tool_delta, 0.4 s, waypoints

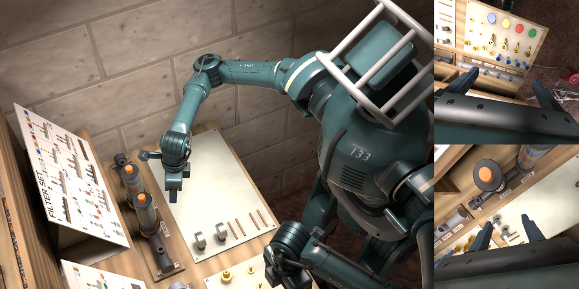R -192 1298 878, -12 99 0, -4 0 100, 60. L 90 1117 491, 0 100 0, 48 0 -88, 110. Base. Camera 1530, -4 78 62, 100 5 0

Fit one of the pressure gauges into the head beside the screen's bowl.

R449449519506504467500 B500500500
